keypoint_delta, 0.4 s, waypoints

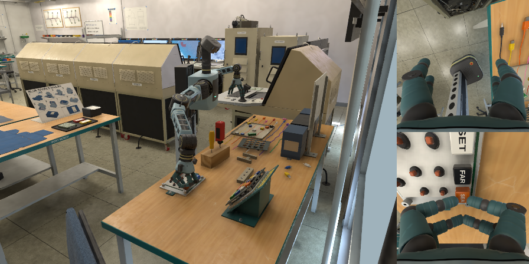R -78 674 1078, -11 98 -18, 86 0 -52, 11, tips 19 -14 109, 19 14 109, -19 6 108, -19 -5 109. L 318 506 2298, 0 100 1, 71 0 -71, 112, tips 19 66 131, 19 -66 131, -19 -66 131, -19 66 131. Base. Camera 703, 0 35 94, 100 1 0

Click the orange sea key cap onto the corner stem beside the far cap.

R500497501491499505508499494t500495500i500505500m500512499r500488499 L500501501 B500500500
